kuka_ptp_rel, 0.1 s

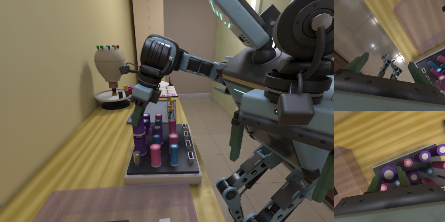R joints 141 6 -90 76 -93 97 -87, 587 -5 188, 31 -14 -94, -40 -92 1, 40. L joints 18 125 32 119 126 -85 70, 404 331 219, 0 0 -100, 47 -88 0, 110. Torso joints 313. Base. Camera 619 498 414, -23 -90 -38, -97 26 -2

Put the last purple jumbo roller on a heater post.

R: PTP_REL {A1 -0.66, A2 -2.71, A3 -0.37, A4 -3.44, A5 -0.50, A6 -0.64, A7 -0.67}
R: GRIP(35.9)
L: PTP_REL {A1 -0.01, A2 0.09, A3 0.05, A4 0.03, A5 0.05, A6 0.02, A7 0.07}
